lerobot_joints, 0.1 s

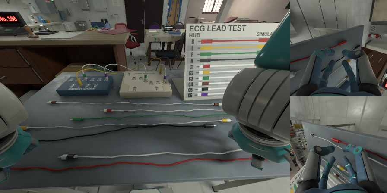R joints 89 29 -127 129 74 -81 72, 243 -281 904, 4 -61 -79, 66 61 -44, 30, tips 0 -22 123, 21 0 123, 0 22 123, -21 0 123. L joints 74 42 -115 133 61 -99 61, 245 310 904, 8 61 -79, -61 66 44, 29, tips 0 21 123, 21 0 123, 0 -22 123, -21 0 123. Torso joints 548. Base. Head -2 41. Camera 160 -3 1150, 75 -3 -66, -4 -100 0
{"right_j1.pos": 89.3, "right_j2.pos": 29.0, "right_j3.pos": -126.5, "right_j4.pos": 128.8, "right_j5.pos": 73.7, "right_j6.pos": -81.3, "right_j7.pos": 71.9, "right_grip.pos": 24, "right_thumb_x.pos": 0.0, "right_thumb_y.pos": -21.6, "right_thumb_z.pos": 122.8, "right_index_x.pos": 21.4, "right_index_y.pos": 0.0, "right_index_z.pos": 123.4, "right_middle_x.pos": 0.0, "right_middle_y.pos": 21.7, "right_middle_z.pos": 123.3, "right_ring_x.pos": -21.1, "right_ring_y.pos": 0.0, "right_ring_z.pos": 123.2, "left_j1.pos": 74.0, "left_j2.pos": 42.5, "left_j3.pos": -114.8, "left_j4.pos": 132.5, "left_j5.pos": 61.0, "left_j6.pos": -98.6, "left_j7.pos": 61.1, "left_grip.pos": 23, "left_thumb_x.pos": 0.0, "left_thumb_y.pos": 21.0, "left_thumb_z.pos": 123.3, "left_index_x.pos": 21.3, "left_index_y.pos": 0.0, "left_index_z.pos": 123.3, "left_middle_x.pos": 0.0, "left_middle_y.pos": -21.5, "left_middle_z.pos": 123.4, "left_ring_x.pos": -21.1, "left_ring_y.pos": 0.0, "left_ring_z.pos": 123.4, "t1.pos": 548.4, "forward.pos": 0.0, "left.pos": 0.0, "turn_left.pos": 0.0, "pan.pos": -2.4, "tilt.pos": 41.4}

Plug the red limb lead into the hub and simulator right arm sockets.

{"right_j1.pos": 89.4, "right_j2.pos": 28.9, "right_j3.pos": -126.4, "right_j4.pos": 128.8, "right_j5.pos": 73.8, "right_j6.pos": -81.3, "right_j7.pos": 72.0, "right_grip.pos": 24, "right_thumb_x.pos": 0.0, "right_thumb_y.pos": -21.6, "right_thumb_z.pos": 122.8, "right_index_x.pos": 21.5, "right_index_y.pos": 0.0, "right_index_z.pos": 123.7, "right_middle_x.pos": 0.0, "right_middle_y.pos": 21.8, "right_middle_z.pos": 123.3, "right_ring_x.pos": -20.8, "right_ring_y.pos": 0.0, "right_ring_z.pos": 122.9, "left_j1.pos": 73.5, "left_j2.pos": 43.9, "left_j3.pos": -115.9, "left_j4.pos": 133.0, "left_j5.pos": 59.4, "left_j6.pos": -97.9, "left_j7.pos": 60.7, "left_grip.pos": 23, "left_thumb_x.pos": 0.0, "left_thumb_y.pos": 20.9, "left_thumb_z.pos": 123.3, "left_index_x.pos": 21.2, "left_index_y.pos": 0.0, "left_index_z.pos": 123.8, "left_middle_x.pos": 0.0, "left_middle_y.pos": -21.3, "left_middle_z.pos": 123.3, "left_ring_x.pos": -21.2, "left_ring_y.pos": 0.0, "left_ring_z.pos": 123.3, "t1.pos": 548.4, "forward.pos": 0.0, "left.pos": 0.0, "turn_left.pos": 0.0, "pan.pos": -2.3, "tilt.pos": 41.3}
